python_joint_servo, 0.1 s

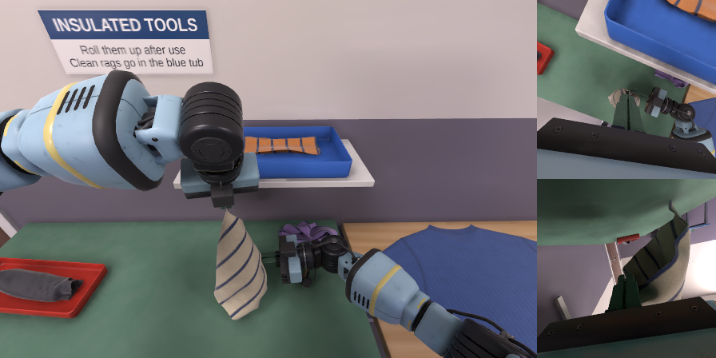R joints 50 18 -57 66 -50 53 -96, 482 42 106, -1 99 -13, -100 -2 -2, 2. L joints 109 25 -85 111 77 -98 95, 449 81 336, 41 9 -91, 19 -98 -1, 1. Torso joints 512. Base. Head 0 36. Camera 107 0 634, 81 0 -58, 0 -100 0
right.servo_j([0.867, 0.310, -0.993, 1.144, -0.870, 0.925, -1.683])
right.gripper.move(0.002)
left.servo_j([1.896, 0.440, -1.484, 1.940, 1.341, -1.717, 1.650])
left.gripper.move(0.001)
torso.move(0.512)
base.move(0.000, 0.000, 0.000)
head.move(0.000, 0.621)

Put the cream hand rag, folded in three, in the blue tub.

right.servo_j([0.908, 0.433, -1.060, 1.313, -0.934, 0.844, -1.566])
right.gripper.move(0.000)
left.servo_j([1.881, 0.478, -1.474, 1.968, 1.338, -1.669, 1.512])
left.gripper.move(0.000)
